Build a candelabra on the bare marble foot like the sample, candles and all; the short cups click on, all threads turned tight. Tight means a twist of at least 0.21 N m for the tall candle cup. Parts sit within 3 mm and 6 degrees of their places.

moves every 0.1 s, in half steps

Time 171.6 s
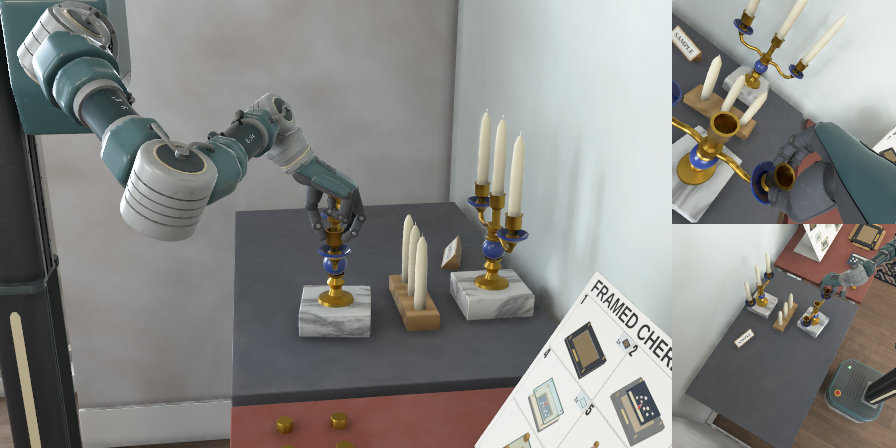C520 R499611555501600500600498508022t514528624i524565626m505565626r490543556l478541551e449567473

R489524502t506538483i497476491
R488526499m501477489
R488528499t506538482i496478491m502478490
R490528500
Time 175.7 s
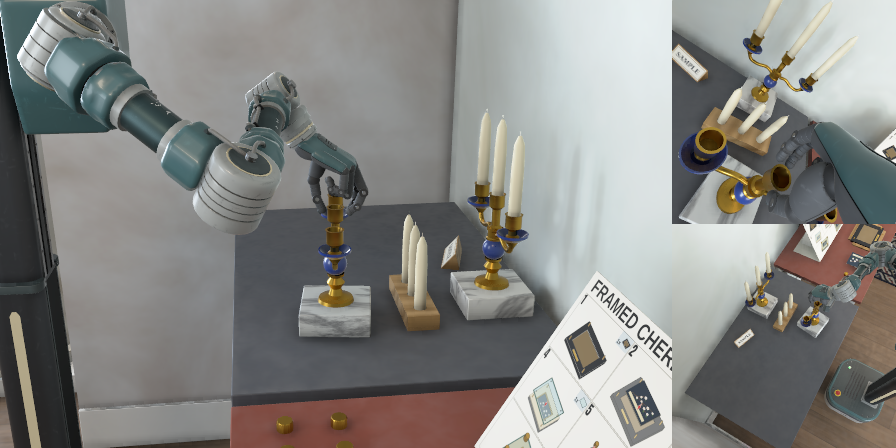C520 R500608579500600500600500495034t515524624i523573625m506572625r490540565l479539559e466574498

Rt500498500i500498500m500500501r500500501l500500501
Ri500499500
hold
Rt500502500i500497500m500497500
R497498500t500504500i500495500m500494500
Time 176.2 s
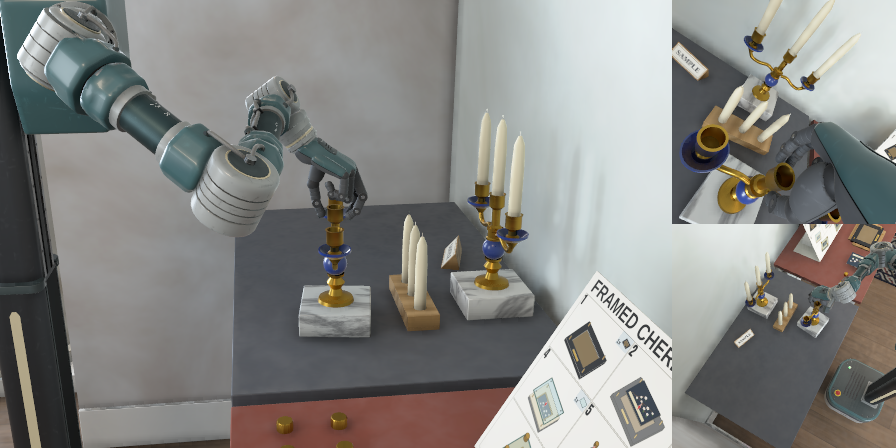C520 R500609579500600500600500494034t515522624i524571625m506572626r490540566l479539560e465575498

R498498499t500504500i500495500
R498500499t500504500i500495500m500494500e503492492
Rt500499500i500497500m500494500
R497500500500498500500i500500499m500497500
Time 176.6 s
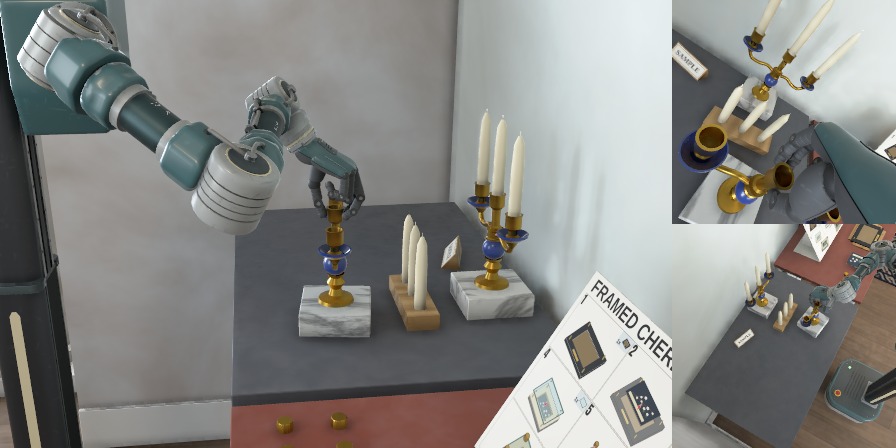C520 R500609578500600500600500495026t516525624i524567626m506565626r490540566l479539560e466574497

Rt500511498i499495499m500496498r500500499l500500499
Rt501522494i499490497m500492496r500500497l501500497
R496498502500494500500t501522494m500491496
R499498502500466500500t501519494r500500497l501501497
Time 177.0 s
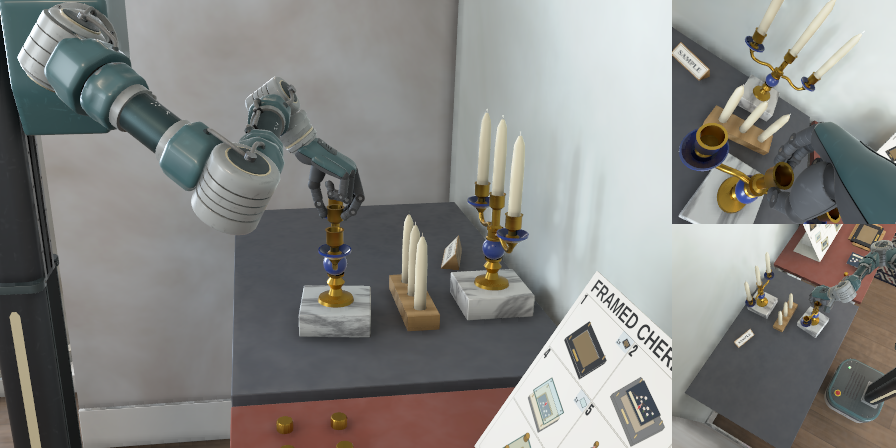C520 R500609578500600500600500497023t516527624i524566625m506565625r490540564l479539558e465574497

R500498503500442500500t501519494i498489497m500490496r500500497l501500497
R500496503500452500500t501523493i498488497m500490496r500500497
Rt498525491i498486496m500489495r500500497l500500498
Rt495528490i498484495m499489495r500500497l500500498
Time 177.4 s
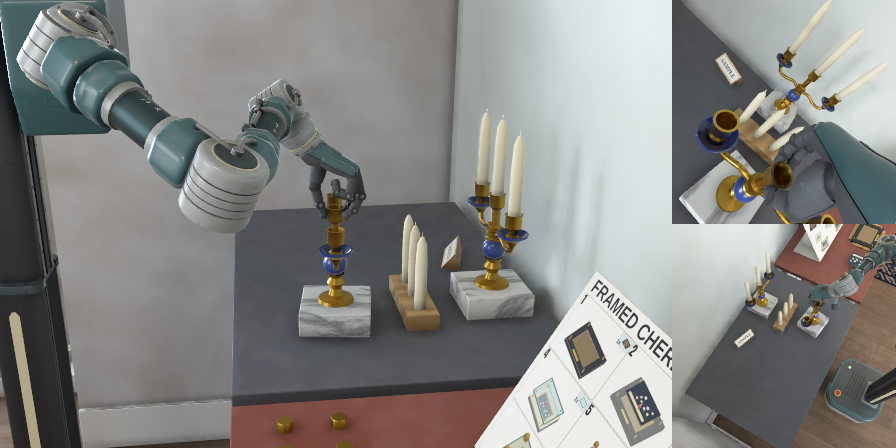C520 R500609578500600500597500525022t521527624i524566625m506562625r490540560l479539555e463570490

Rl500500498
R499498504501496498500t494528490r500501498l500501498
R499498504500480500500
R499496504500466500500
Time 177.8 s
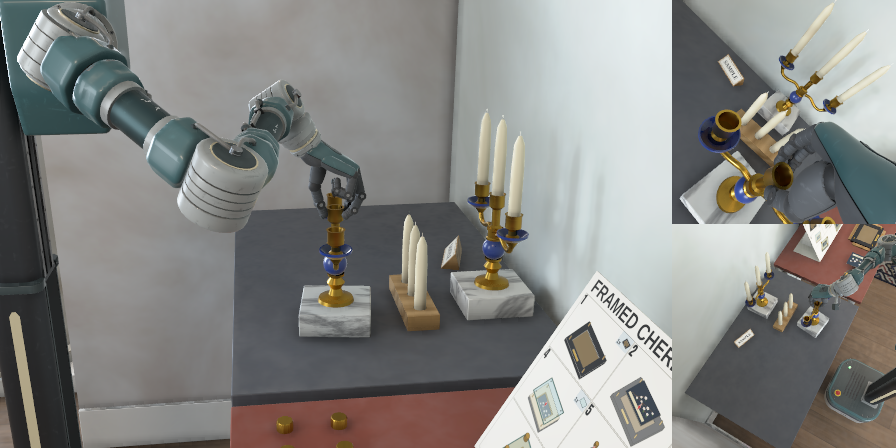C520 R500609578500600500595500530022t520527624i524565625m505562625r490540558l479540552e462570489

R499496504500472500500t494528490r500501499l500501499
hold
hold
Ri498486496m501489495r499501499l500501499
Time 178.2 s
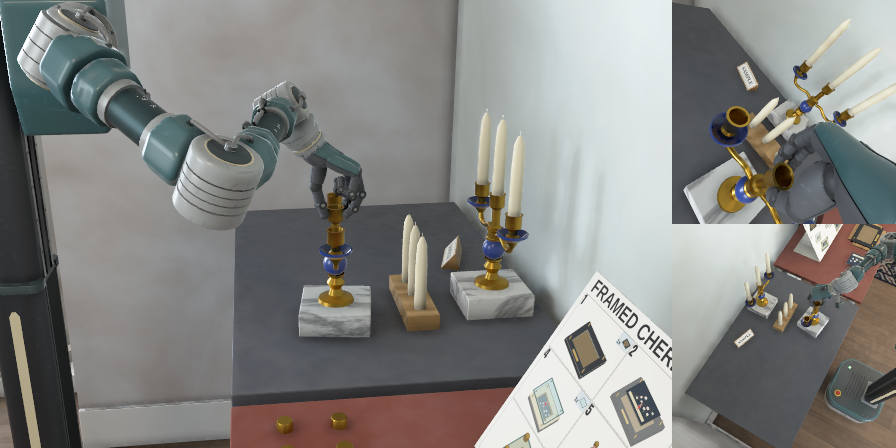C520 R500609578500600500591500541022t516527624i524565625m505563625r491541557l478541551e462568487

R500498503500496500500
R500498503500480500500
R500498503500466500500r500502499
R500496503500472500500
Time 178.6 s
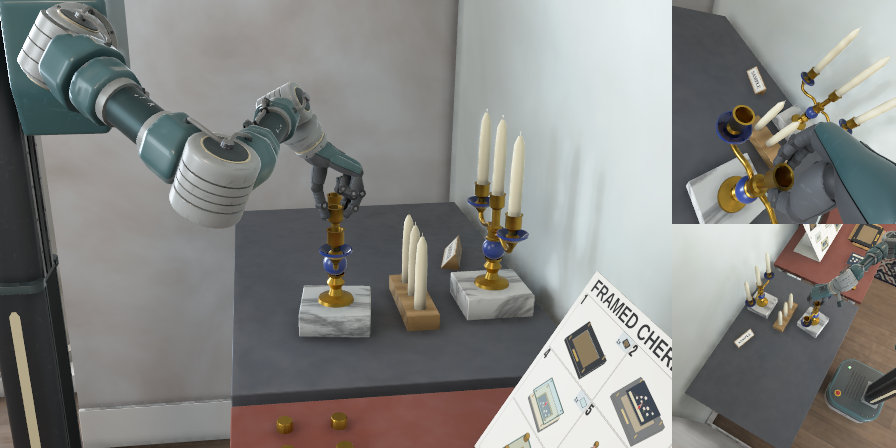C520 R500609579500600500585500552022t514526624i524564625m506563625r490542556l478542551e461567484

hold
hold
hold
R500498503500460500500t500526491i498488496m500489495e497472481
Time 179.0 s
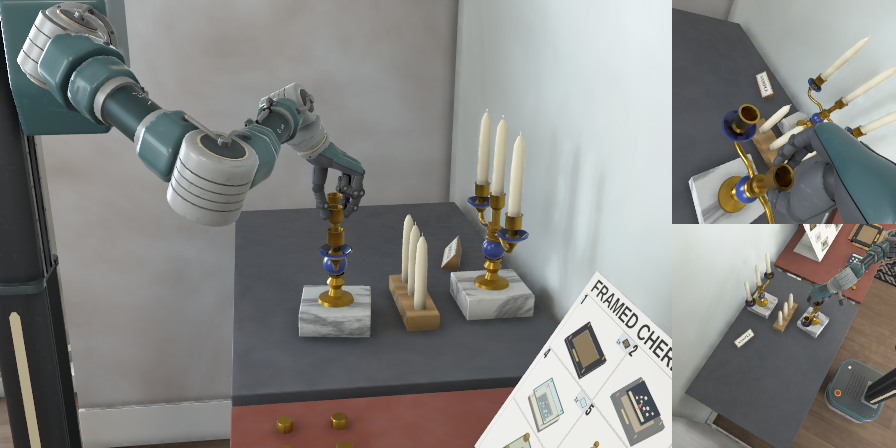C520 R500609579500600500582500557022t514526624i524564625m506564625r490543556l478542550e460566484

R500500503499422502500t500524492i498489497m500490496
R503498502500406503500t501523492i498490497
R502498504500408503500t501522493i498491497m500491496e512464496
R502498504502410501500
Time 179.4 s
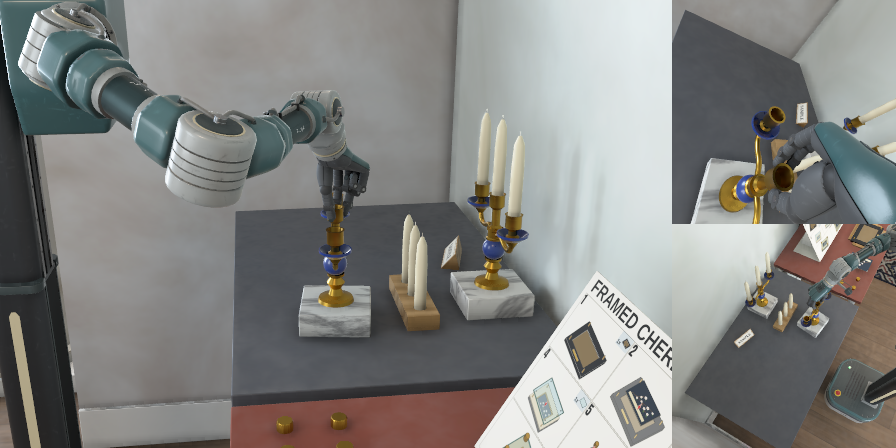C520 R500609579500600499537501593023t513526624i524564625m506564625r490543556l478542550e461558481

R502498504502410501500t501521494m500492497
R501498506502408501500
R503498507500404503500
R501496506500426503500
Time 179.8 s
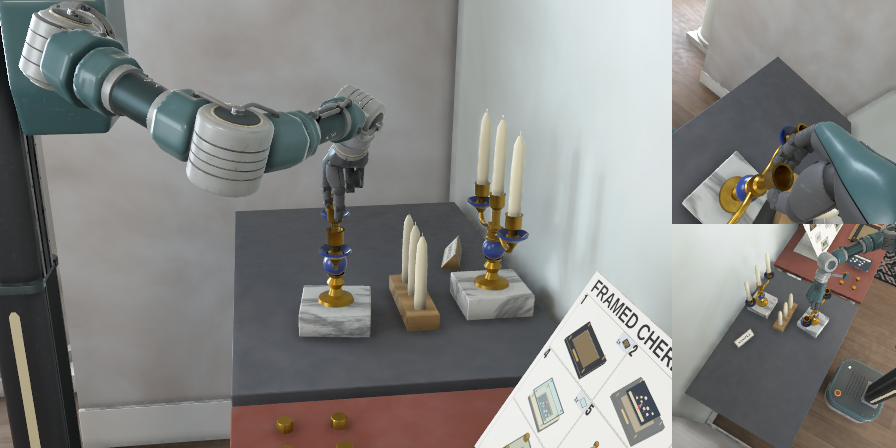C520 R500609579500600500474500597023t515526624i524565625m506563625r490543556l478542550e467558488

R501496506502462501500
hold
hold
Rt498520494m500493497
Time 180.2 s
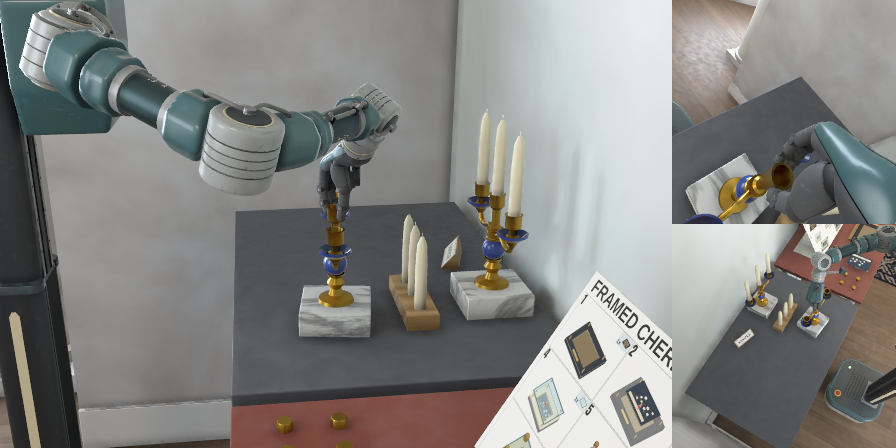C520 R500608579500600501458499591023t516526624i525565625m506563625r490543556l478542550e469558491

R501498506498500499500t499510498i499495499m500497499
Rt500499500i500501500m499500500
Rm500501500
R499498504500492500500t499499500i500502500m500502500
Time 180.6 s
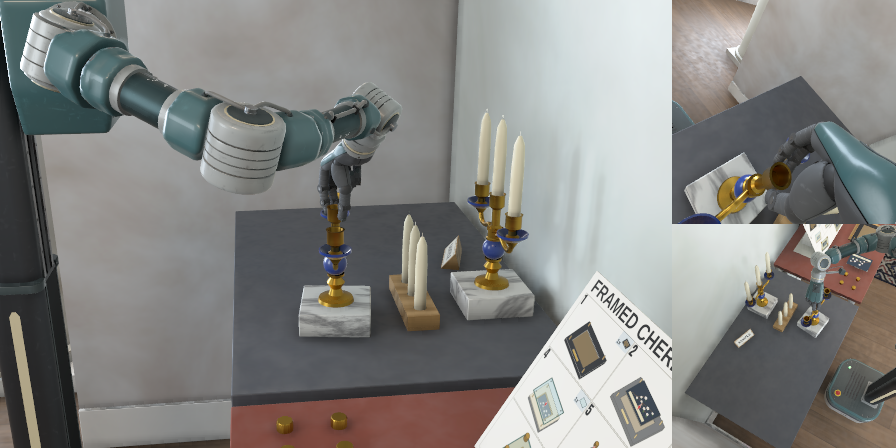C520 R501608580500600500458500591027t517523625i525567626m506564625r490543556l478542550e469558491

R496498502499454502500t499499500i500502500m500503500
R494498501499414502500t499498500i500503500m500504500e537494565
R493498503499392502500t499497500i499504500m500506500r500499502l500499501
R493498500499396502500t499499500i499503500r500498506l501498505
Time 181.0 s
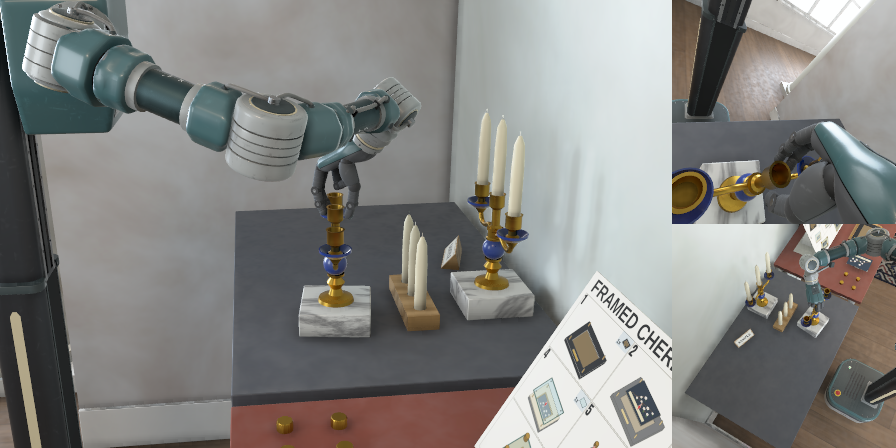C520 R501608580500600501414500552034t516521625i524571626m506569625r490543557l478541551e476557502

R493498500499432502500r500498504l500498504
R494498498499472502500r500498506l501498506
Rr500499505
R497500500r500499505l501500504
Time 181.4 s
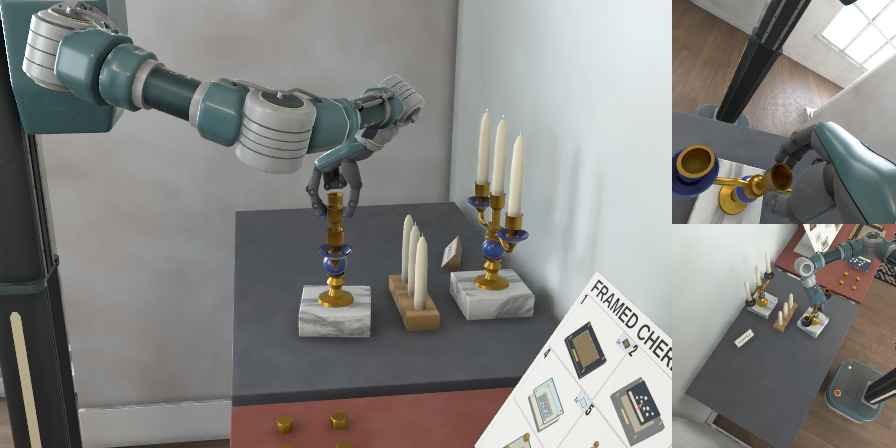C520 R500608579500600500406500533035t515522625i524572626m506571625r490540564l479539558e478557509

Rt500504500i500496500m500497500
R497500500t500506500i500494500m500495500
R495500497t500506500i500494500m500495500l500500501
Rt500503500i500494500m500495500
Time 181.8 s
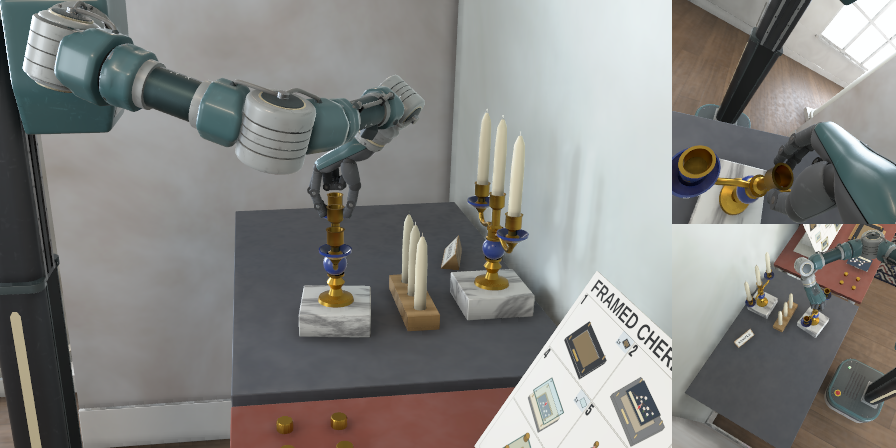C520 R500608579500600500406500533026t514525625i524567626m506567625r490540566l479539559e478557509

Rt501501499i500499499m500495500
R496500499498502499500t502508498i499496499m500498499
Rt503519495i498491497m500494497r500501498l500500498
R497500500500502500500t504529491i498486496m500490495r500500497
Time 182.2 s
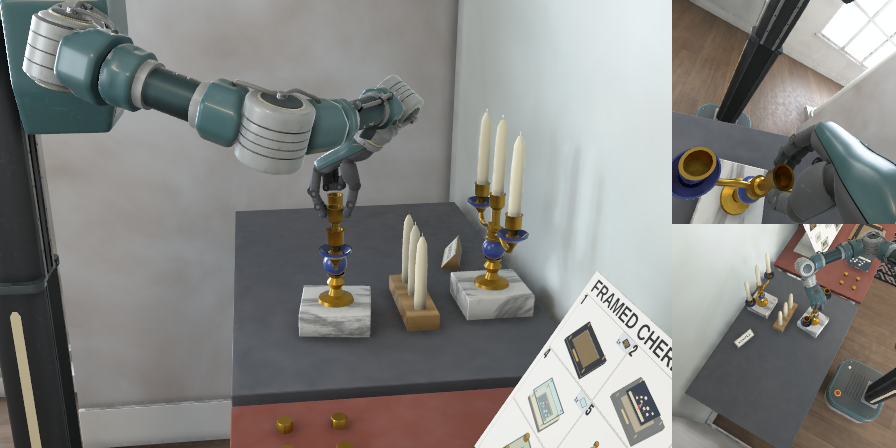C520 R500608579500600500406500534025t514526624i524565625m506565625r490540565l479539559e478557508

R497498500500508500500t505531489i498485495m500488495l501500497
R496498502500544500500r500500497e486500464
R496500502500584497500r500500497l501501497
R496500502500608497500m499488495r500500497
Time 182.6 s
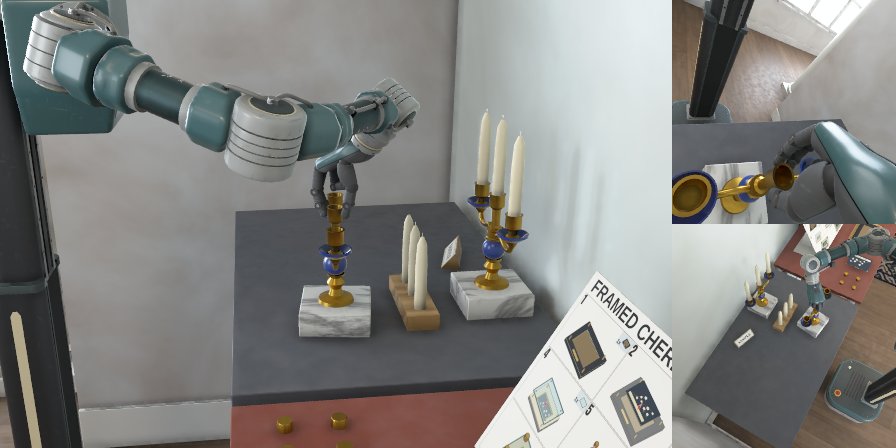C520 R500608579500600500426501567023t513527624i524565625m507565625r490540561l479540555e475557501

R496500502500614497500r500500497l500500498e450502411
R498500503501614498500r500501497l500500498
R498500503501610498500
R498498503501602498500r500501498l500501498
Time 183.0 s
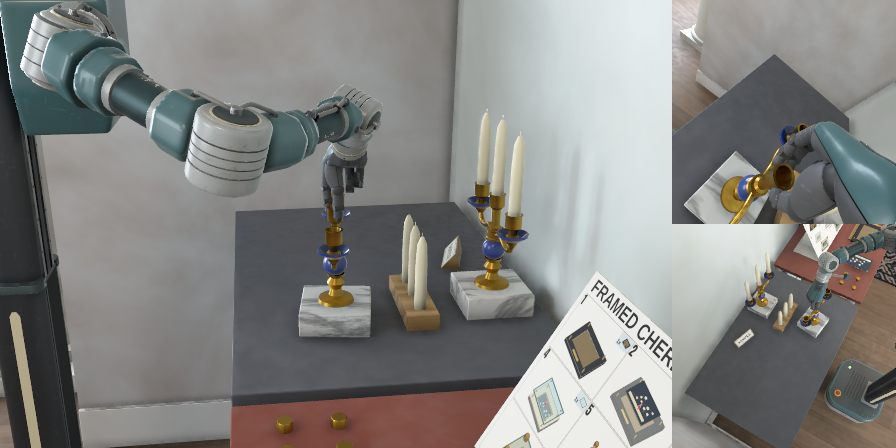C520 R500608579500600500495500600023t513527624i524565625m506565625r490541558l479540553e465557485

R498498506500596497500e469502464
R498498506500580497500e474526482
R499498504501548498500t507529490r499501499l500501499
hold
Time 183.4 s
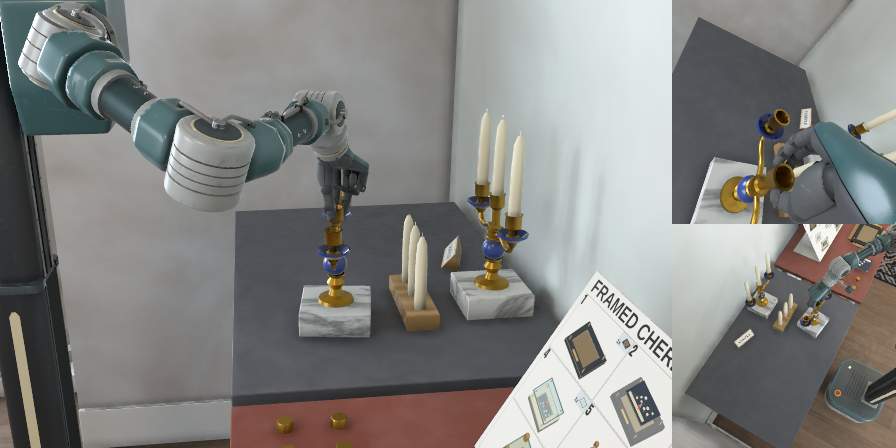C520 R500608579499600500539500592023t512527624i524565625m506565625r490542557l478541552e460560480

R499498504
Rt508530489r500501499
R499498504500514497500e493516500
R498498503498550499500e487536505
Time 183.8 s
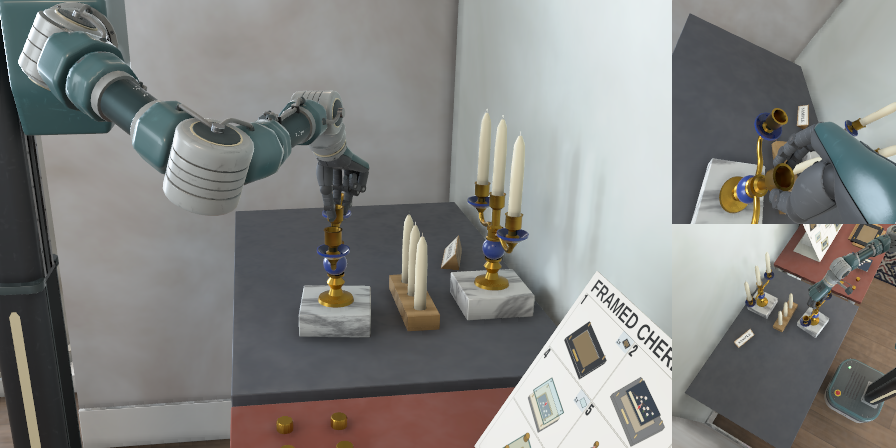C520 R500608579500600500546500589023t512527624i524565625m506565625r490542556l478542551e460561480

R498498503498582499500
R499498504500598497500t509530489m499487494
R499496504499586494500
R500496503500552497500t512530489m499486494
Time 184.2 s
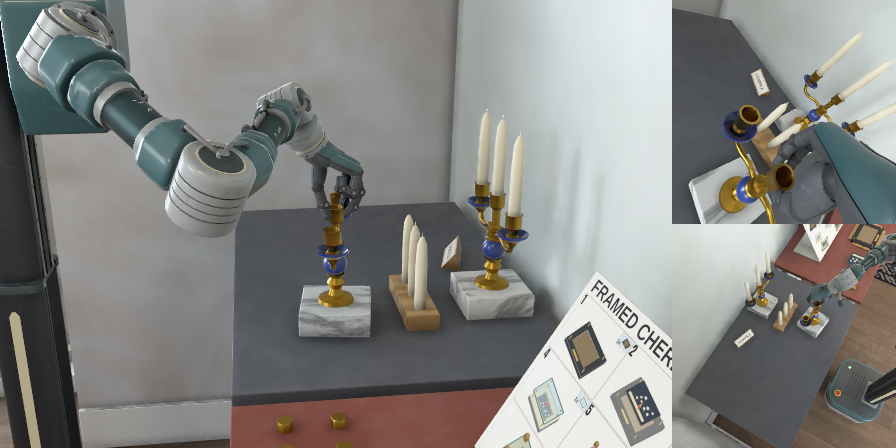C520 R500609579500600500588500548021t508528624i525564625m506565624r490543556l478542551e459570485

Rt515529490
hold
Rt516530489
Rt510519495i498492498m500492497
Rt501503500i500499500m500499500
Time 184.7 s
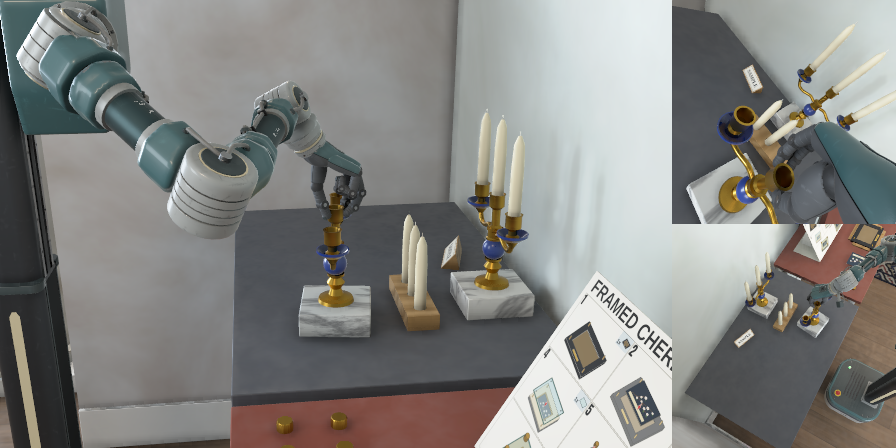C520 R500609579499600500589500545022t509527624i525564625m506565624r490543556l478542551e460571487

Rt499499500i500501500m500501500
Rt500499500i500501500m500502500
R498492503t501499500i500502500m500502500
R498474503t501499500i500503500m500503500
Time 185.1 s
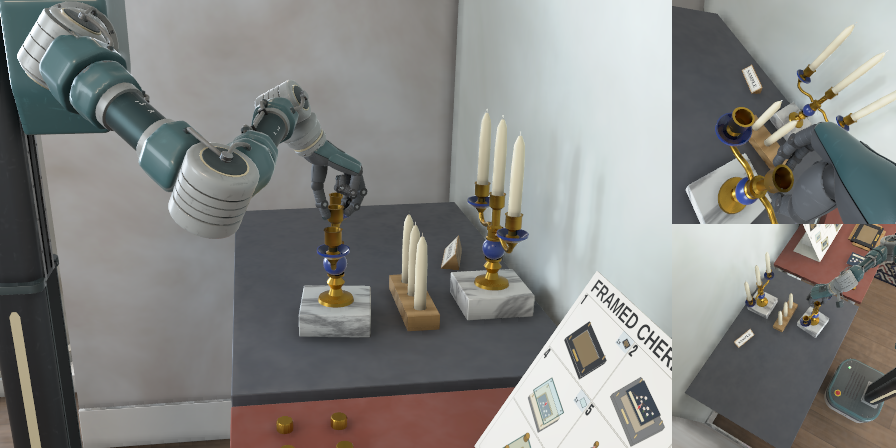C520 R500608579500600500589500545027t507524624i525565625m506567625r490543556l478542551e460571487

R502458501t503494499i500507500m500507500r500499502l500499502
R510448497503502502500t506494499i499507500r500499504l501498503
R527456490509504504500t506496500r500497505l501498506
R552482478514506508500t504499501r500499506
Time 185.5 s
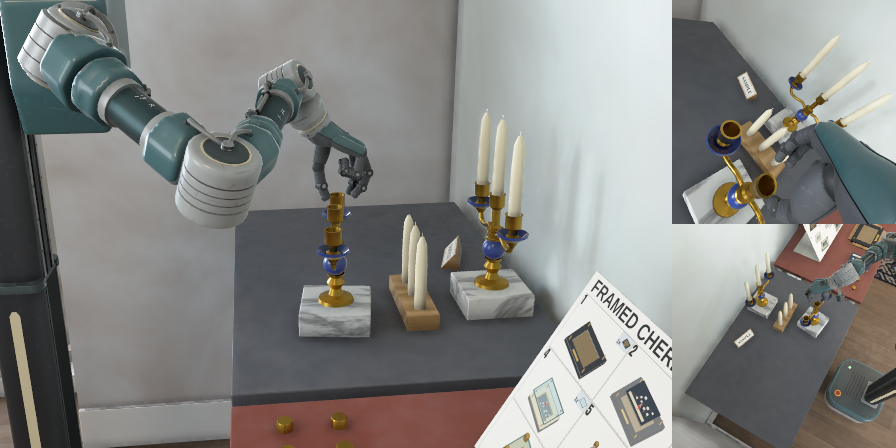C520 R503599578498600503590500544039t513519624i524573625m506573625r490541560l479540555e462567486

R572508470522506510500t502501501r500500504l500500503
R584526464530508513500r500501503l500500502
R587534463534510514500r500500502l500500502
R584538464534512514500r500500502
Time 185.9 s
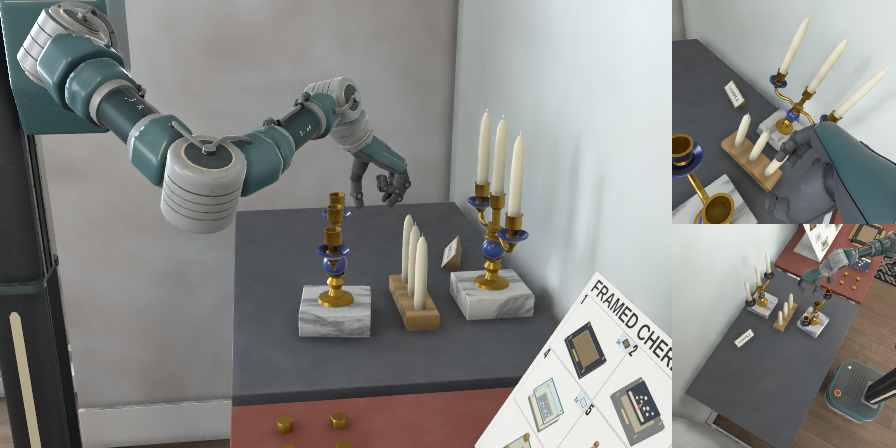C520 R519602572490597523592500539039t515519625i524573625m506574625r490541564l478539558e457568481

R583540465535512512500e489512495
R582544467535512512500r500500501
R576550472534512511500
R558558490529510508500
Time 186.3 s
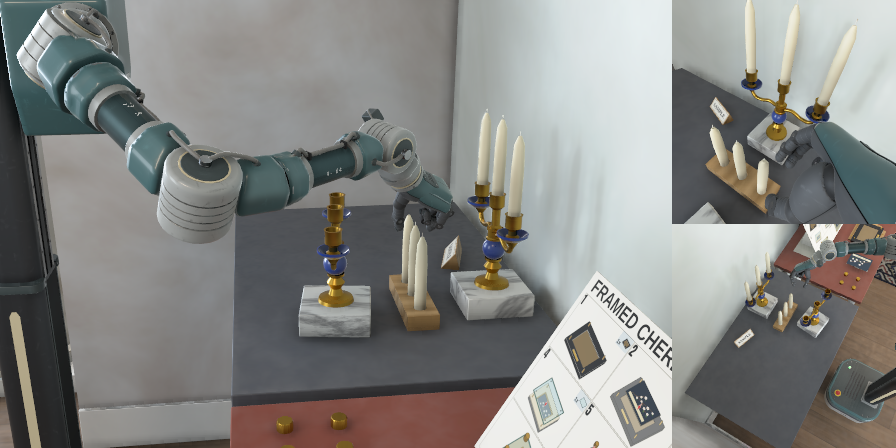C520 R536611565484587547595501531039t515519625i524573625m506574625r490540566l478539559e456571483

R538560505521506505500
R515552518510504502500
R501536520504502501500
R495516514
